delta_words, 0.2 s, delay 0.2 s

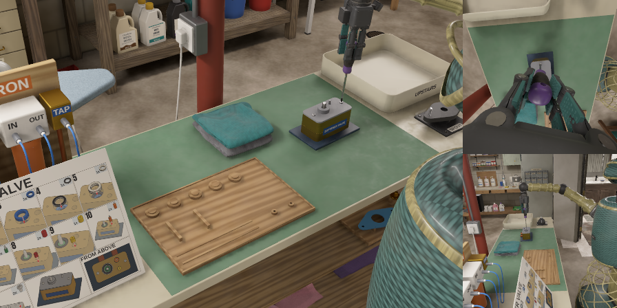R 360 783 1546, -3 100 0, 24 1 -97, 31. Base. Camera 1043, 2 60 80, 100 -3 0

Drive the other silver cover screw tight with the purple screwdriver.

R up 3 away 2 tipnear 1 ccw 47 close 9 B500500500
